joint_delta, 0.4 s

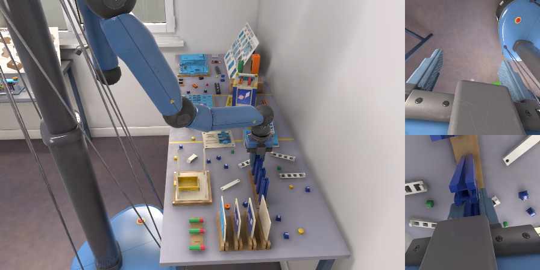R joints 1 16 64 0 -80 111, 524 -228 67, 0 0 -100, -93 37 0, 24. L joints 90 -8 121 0 -113 -90, 80 510 219, 0 0 -100, 0 -100 0, 94. Torso joints 840. Base. Camera -22 -918 846, 33 73 -60, 91 -41 0

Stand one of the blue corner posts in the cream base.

R500496515500489500486 B500500500
